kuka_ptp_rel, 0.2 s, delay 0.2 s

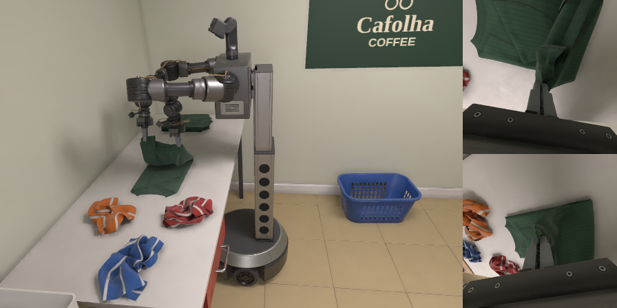R joints 90 -10 -100 65 -63 8 -11, 539 138 1002, 1 31 -95, -3 -95 -31, 4. L joints 100 28 -115 142 -66 -11 17, 340 183 992, -1 -9 -100, -3 -100 9, 2. Torso joints 826. Base. Camera -104 1699 1723, 10 -88 -46, -100 -8 -4

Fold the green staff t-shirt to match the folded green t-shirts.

R: PTP_REL {A1 -0.12, A2 1.38, A3 0.33, A4 1.61, A5 -0.19, A6 -0.91, A7 0.92}
R: GRIP(0.4)
L: PTP_REL {A1 -0.05, A2 -0.85, A3 0.36, A4 -0.82, A5 -0.02, A6 0.51, A7 -0.68}
L: GRIP(0.1)
SET_base({forward 0.0, left 0.0, turn_left 1.10})
